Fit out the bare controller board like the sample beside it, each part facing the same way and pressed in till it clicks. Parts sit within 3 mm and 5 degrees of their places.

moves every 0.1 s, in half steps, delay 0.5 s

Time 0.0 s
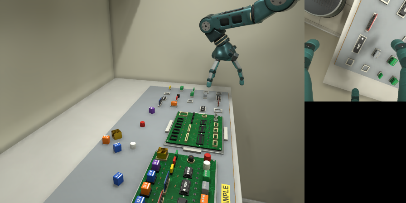C523 R574575489500600500406500534148t500416653i573542653m427542653e606494457

hold
B500500502
B500500507
B500500514
B500500522
R499500498 B500500529
B500500536
B500500542
R499500498 B500500549
B500500555
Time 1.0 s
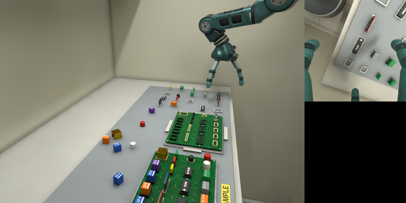C523 R572575486500600500405500532148t500416653i573542653m427542653e604494455

B500500561
B500500565
B500500570
B500500574
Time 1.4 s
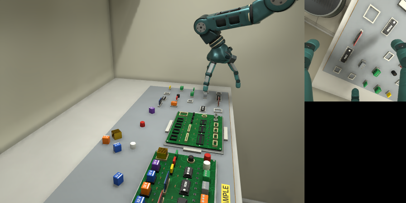C523 R564575474500600500402500522148t500416653i573542653m427542653e599494446

R501500497 B500500579
B500500582
B500500585
B500500587
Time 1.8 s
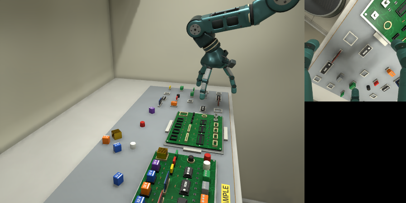C523 R554575453500600500400500504148t500416653i573542653m427542653e593494430

B500500589
B500500590
B500500590
B500500590
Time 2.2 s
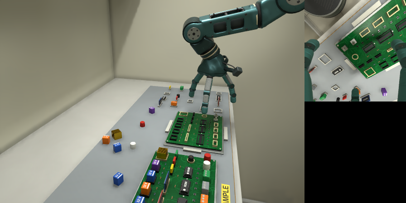C523 R547575427500600500401500485148t500416653i573542653m427542653e591494415

B500500589
B500500588
B500500586
B500500584
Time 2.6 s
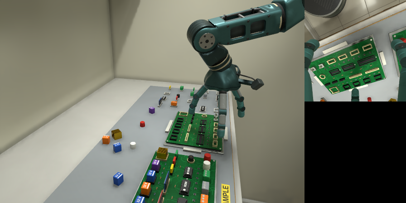C523 R547575390500600500409500458148t500416653i573542653m427542653e593494387

B500500581
B500500576
B500500572
B500500568
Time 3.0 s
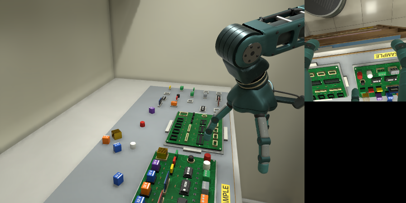C523 R556575357500600500423500436148t500416653i573542653m427542653e601494367

R498500501 B500500563
B500500557
B500500550
B500500545
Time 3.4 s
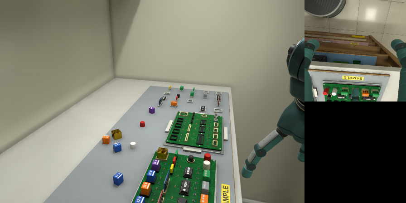C523 R570575331500600500439500421148t500416653i573542653m427542653e612494350

B500500538
B500500532
R499500503 B500500524
B500500517
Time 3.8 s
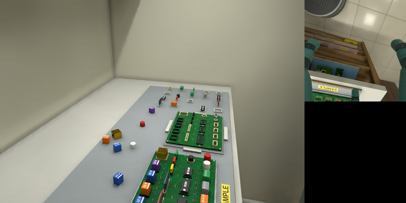C523 R585575313500600500454500411148t500416653i573542653m427542653e622494340

R497500502 B500500510
B500500503
B502500494
B504500485
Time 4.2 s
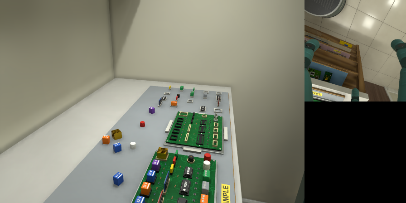C523 R596575303500600500463500407148t500416653i573542653m427542653e629494335

B507500475
B509500467
R498500501 B512500459
R498500501 B514499451
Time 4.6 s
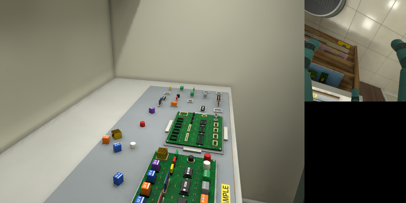C523 R598575302500600500466500406148t500416653i573542653m427542653e629494334

B516499443
B517499437
R498500501 B519499432
R498500501 B521499427
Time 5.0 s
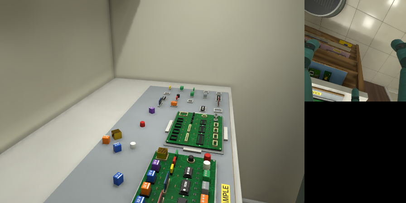C523 R589575305500600500459500409148t500416653i573542653m427542653e622494335

B522498422
B523498418
B524498415
B524498414
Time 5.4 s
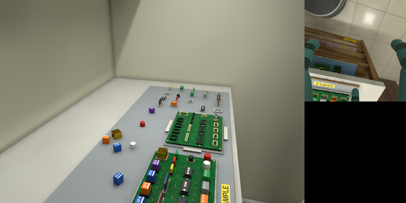C523 R574575314500600500447500415148t500416653i573542653m427542653e611494339

B525498412
B525498412
B525498414
B524498415
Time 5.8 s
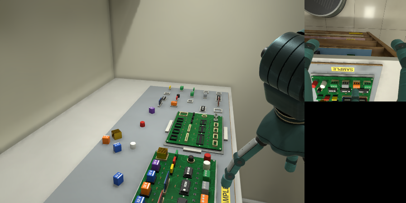C523 R549575334500600500427500431148t500416653i573542653m427542653e590494350

B523498418
B522498421
B521498426
B520498431
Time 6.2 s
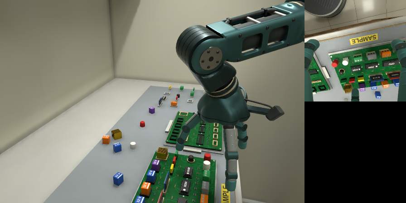C523 R530575360500600500413500452148t500416653i573542653m427542653e573494365

B518498437
B516498443
B514499451
B512499459
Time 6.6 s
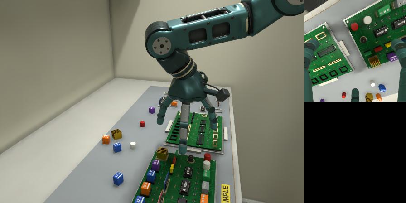C523 R519575387500600500404500473148t500416653i573542653m427542653e562494382

B509499467
R501500497 B507499474
B504499483
R500498496 B502499491
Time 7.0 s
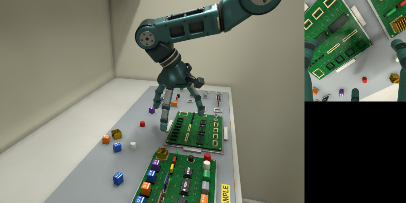C523 R515575410500600500400500491148t500416653i573542653m427542653e557494396

hold
hold
hold
hold
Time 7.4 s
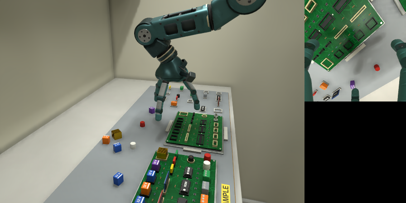C523 R514575421500600500400500500148t500416653i573542653m427542653e555494402

hold
R487490505501500502500t500504500i496498500m504498500 B500500500
R472480507501502506500t500510500i492495500m508495500
R453468507502508515500t500512500i490494500m510494500
